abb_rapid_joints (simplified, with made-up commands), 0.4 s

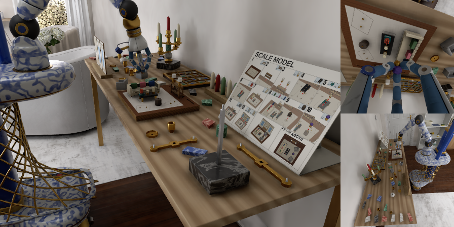R joints 9 30 -22 109 34 39 -128, 506 -174 922, 22 9 -97, 25 96 14, 17, tips 0 -16 146, 14 8 146, -15 8 146. Torso joints 537. Base. Camera 147 -1327 1231, 36 84 -40, 92 -39 0
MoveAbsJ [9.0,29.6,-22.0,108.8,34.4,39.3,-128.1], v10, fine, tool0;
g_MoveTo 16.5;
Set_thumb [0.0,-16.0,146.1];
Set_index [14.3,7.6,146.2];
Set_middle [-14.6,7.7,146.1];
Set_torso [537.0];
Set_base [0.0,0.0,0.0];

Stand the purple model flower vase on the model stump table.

MoveAbsJ [15.9,35.9,-20.5,101.4,35.6,41.7,-132.6], v150, fine, tool0;
g_MoveTo 1.5;
Set_thumb [0.0,-13.7,145.2];
Set_index [11.3,7.6,145.2];
Set_middle [-10.9,5.4,144.4];
Set_base [0.0,-0.1,0.0];
